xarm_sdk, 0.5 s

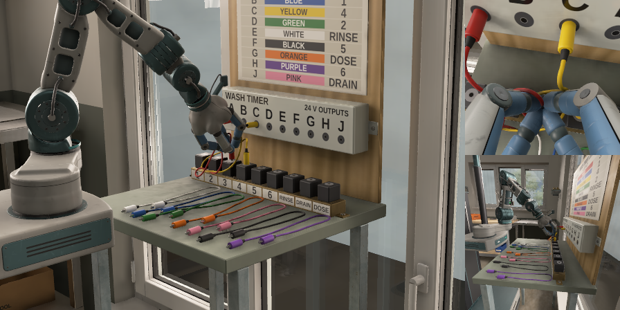R 586 47 107, 63 12 -77, -40 -80 -45, 4, tips 0 -13 156, 14 0 156, 0 9 154, -9 0 154. Base. Camera -643 -1367 523, 64 73 -23, 75 -66 -2
arm.set_servo_cartesian([585.5, 47.2, 106.8, -149.4, -27.2, -41.9])
arm.set_gripper_position(20)
arm.move_thumb(0.0, -13.4, 155.9)
arm.move_index(13.6, 0.0, 155.5)
arm.move_middle(0.0, 9.3, 154.1)
arm.move_ring(-8.9, 0.0, 153.6)
base.move(0.0, 0.0, 0.0)

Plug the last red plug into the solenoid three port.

arm.set_servo_cartesian([586.4, 47.9, 89.8, -149.5, -27.1, -41.9])
arm.set_gripper_position(0)
arm.move_thumb(0.0, 3.0, 146.4)
arm.move_index(-10.9, 0.0, 139.5)
arm.move_middle(0.0, -11.8, 140.0)
arm.move_ring(11.7, 0.0, 140.1)
base.move(0.1, 0.0, 0.0)
